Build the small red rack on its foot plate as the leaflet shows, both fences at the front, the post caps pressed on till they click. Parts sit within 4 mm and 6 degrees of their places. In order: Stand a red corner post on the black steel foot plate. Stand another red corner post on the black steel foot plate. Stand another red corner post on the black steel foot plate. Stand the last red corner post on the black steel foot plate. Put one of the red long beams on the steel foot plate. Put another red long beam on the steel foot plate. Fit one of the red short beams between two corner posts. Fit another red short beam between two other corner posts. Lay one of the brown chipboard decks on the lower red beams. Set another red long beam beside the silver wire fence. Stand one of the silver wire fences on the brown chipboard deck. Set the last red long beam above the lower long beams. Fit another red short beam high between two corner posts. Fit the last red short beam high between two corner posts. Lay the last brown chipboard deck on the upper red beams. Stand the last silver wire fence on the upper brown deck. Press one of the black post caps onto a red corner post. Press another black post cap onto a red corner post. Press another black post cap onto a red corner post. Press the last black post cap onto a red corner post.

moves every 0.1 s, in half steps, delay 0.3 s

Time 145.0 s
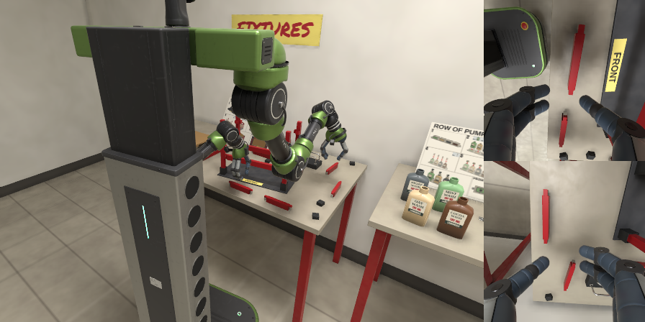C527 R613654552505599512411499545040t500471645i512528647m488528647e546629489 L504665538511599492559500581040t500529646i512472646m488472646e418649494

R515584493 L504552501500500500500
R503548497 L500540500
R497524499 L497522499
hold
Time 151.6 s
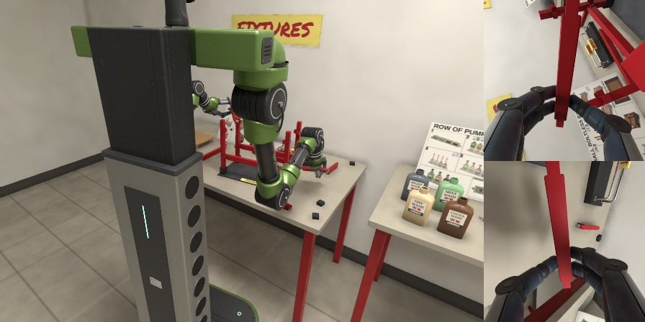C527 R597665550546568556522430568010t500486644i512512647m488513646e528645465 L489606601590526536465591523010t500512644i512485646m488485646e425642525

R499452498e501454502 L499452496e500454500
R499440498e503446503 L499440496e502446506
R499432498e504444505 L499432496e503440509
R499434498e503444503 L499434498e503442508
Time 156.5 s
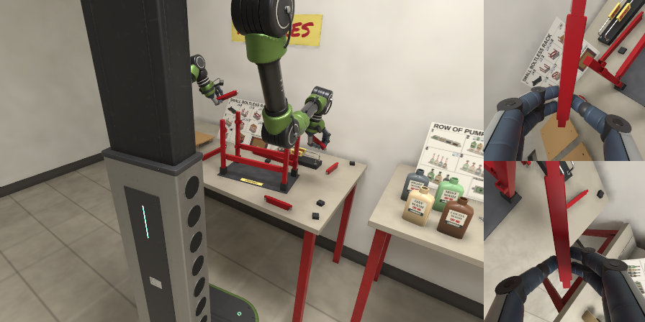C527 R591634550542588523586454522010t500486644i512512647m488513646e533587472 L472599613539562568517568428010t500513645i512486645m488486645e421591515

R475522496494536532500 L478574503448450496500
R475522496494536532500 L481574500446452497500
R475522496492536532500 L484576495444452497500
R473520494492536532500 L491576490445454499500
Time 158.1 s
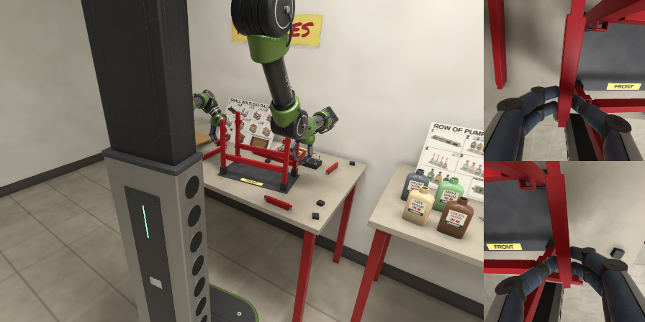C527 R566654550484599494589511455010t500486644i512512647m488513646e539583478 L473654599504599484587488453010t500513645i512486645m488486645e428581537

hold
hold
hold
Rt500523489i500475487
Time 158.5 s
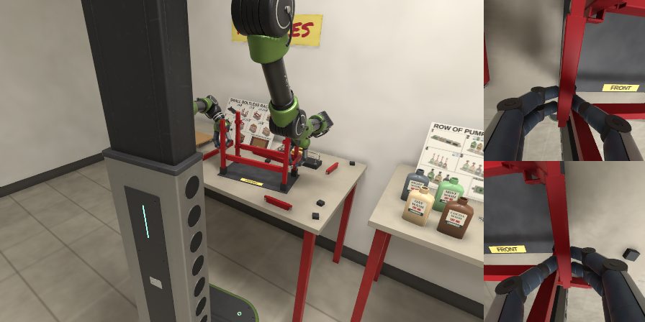C527 R564657551484598494588512454010t500486644i512512647m488513646e538583479 L476657597505598482588487453010t500513645i512486645m488486645e429581536

hold
R501500496
hold
L499498498
R499498498
hold
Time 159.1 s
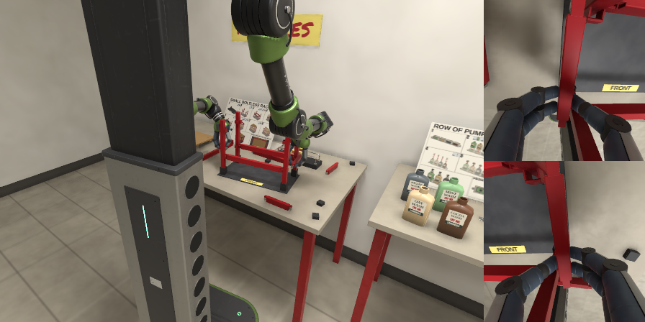C527 R564658551484598494588512454010t500486645i512512647m488513646e539583479 L476657597505598483588487453010t500513645i512486645m488486645e429582536

hold
L502498499501496497500t500479490i500517492m500517493
L504498501503488495500t500481491i500516493m500515494
L508498497502482493500t500483492i500514494m500513495
L509498495503482495500t500484493i500513494
L511498490503486497500t500485494i500513495m500512496
L511498490503490497500
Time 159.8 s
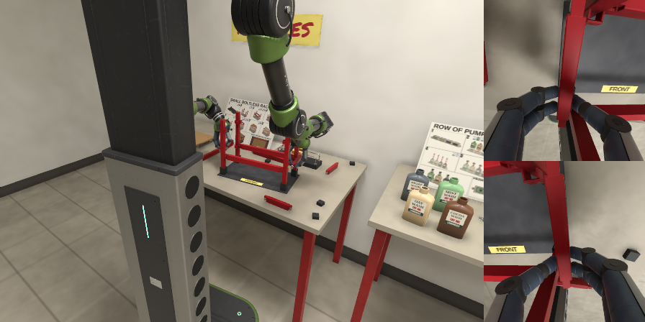C527 R564658551484598494588512454010t500486645i512512647m488513646e539583479 L477657597507598483589486456010t500513645i512486645m488486645e428582535

L513496489504490499500t500486494i500512495m500511496
L511496488504490499500
L508498487504490499500
L504498488
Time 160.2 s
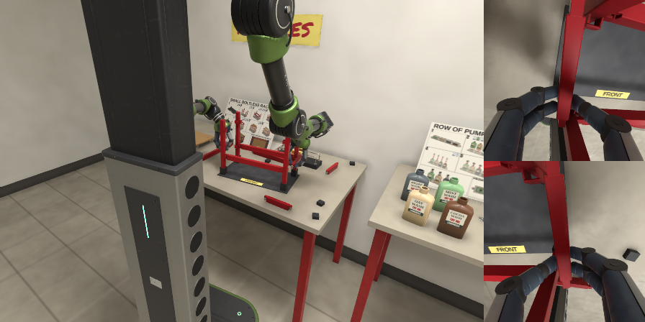C527 R564658551484598494588512454010t500486645i512512647m488513646e539583479 L479657596510598485592485463011t500513645i512486645m488486645e427584532

L503498489502500499500
L502498493500506500500
L506498494500516500500
L509500495500524500500
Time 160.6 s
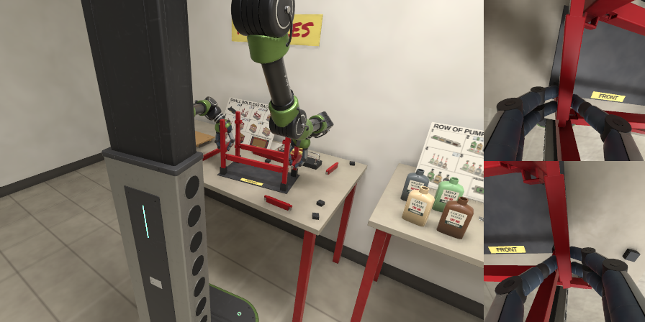C527 R564658551484598494588512454010t500486645i512512647m488513646e539583479 L480657595511599488593485467011t500513645i512486645m488485645e427586528

L509504495498522501500
L506508498496514501500
L504510499494508502500
L498508501i500511496
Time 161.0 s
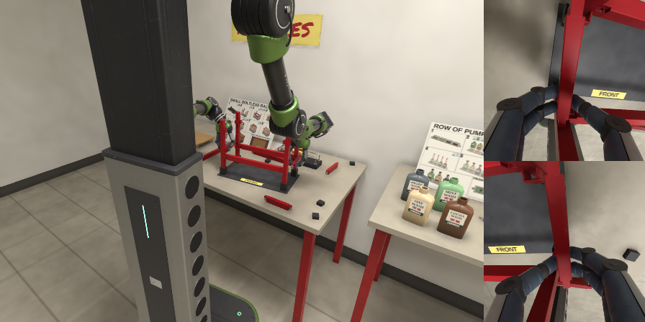C527 R564658551484598494588512454010t500486645i512512647m488513646e539583479 L481657594510599487590485459011t500513645i512486645m488486645e428584531

L494506502496500501500m500510496
L492504503
L494504502500500500500
L496506501
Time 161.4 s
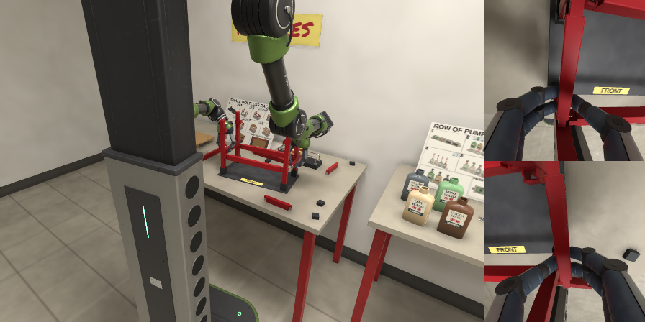C527 R564658551484598494588512454010t500486645i512512647m488513646e539583479 L482659594508598483588485455011t500513645i512486645m488485645e430582534

L497510499
L499512498
L499514498
L499514498
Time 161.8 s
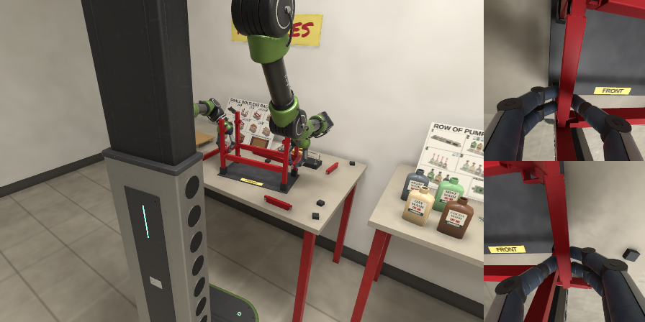C527 R564658551483598494588512454010t500486645i512512647m488513646e539583479 L482660594508598483588485455011t500513645i512486645m488486645e430582535

L499514498
hold
hold
hold
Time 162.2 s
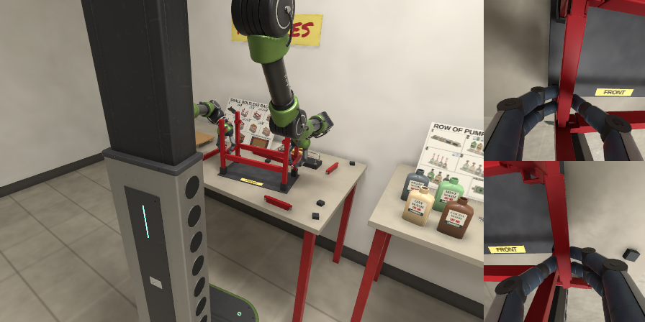C527 R564658551484598494588512454010t500486645i512512647m488513646e539583479 L482663594508598483588485455011t500513645i512486645m488486645e431581536

hold
R499498503502502499500t500520492i500478489m500480490
R496498506503506497500t500518493i500479490m500482491
R492498509503510495500t500516494i500481491m500483492
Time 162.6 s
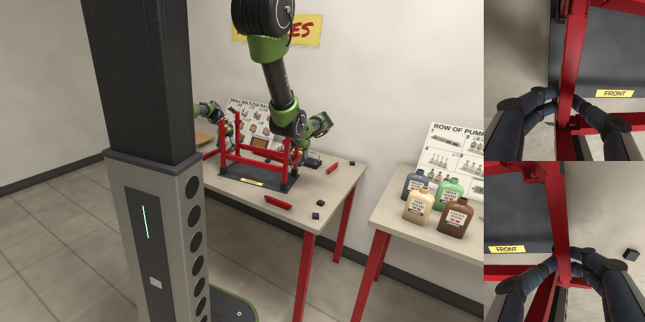C527 R564658551484598494588512454010t500486645i512512647m488513646e539582479 L482663594508598483588485455011t500514645i512486645m488486645e431581536

R490498509502512493500t500516494i500482492m500485493
R488496508503512495500t500516494i500484492m500486494
R485496507503512497500t500515494m500487494
R485496505503510497500i500485493
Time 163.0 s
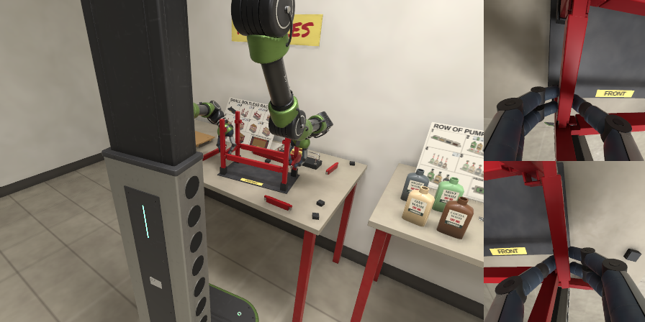C527 R563658552485599495587511451010t500484646i512512647m488512645e537584478 L482663594508598483588485455011t500514645i512486645m488486645e431581536

R485496505503510497500m500488494
R485496505503510497500t500514495m500488495
R485498499504508499500
R486498496502506499500
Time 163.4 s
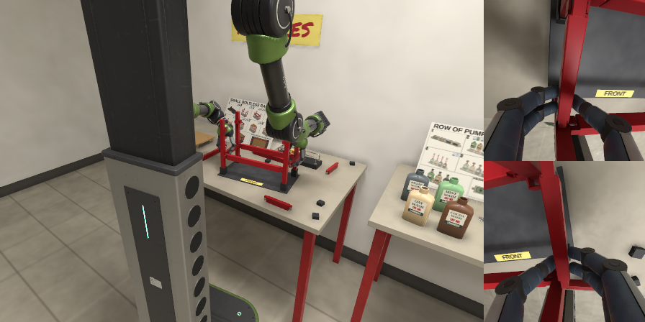C527 R561657553487599497584510446010t500484646i512511646m488512645e535585476 L482663594508598483588485455011t500514645i512486645m488486645e431581536

R491498497502500499500
R491500499500492500500
R491500503500482500500
R489500504500476500500t500515494i500486494m500489495
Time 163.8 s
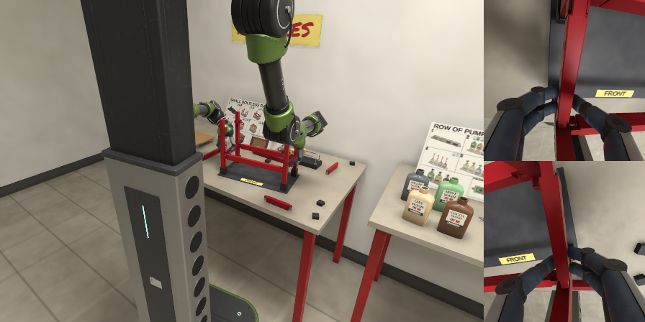C527 R559657553488599499581510443011t500484646i512511646m488512645e533587473 L482663594508598483588485455011t500514645i512486645m488486645e431581536

R491504505498478501500
R495508504497486503500
R499510504495494504500
R503510501495498504500
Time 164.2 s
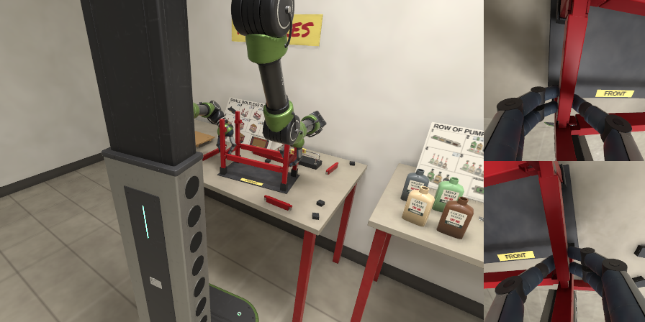C527 R558657554488599498586510450011t500484646i512511646m488512645e533585476 L482663594508598483588485455011t500514645i512486645m488486645e431581536

R506506498496500501500m500489496
R505506496i500487494
R504504499
R500506500
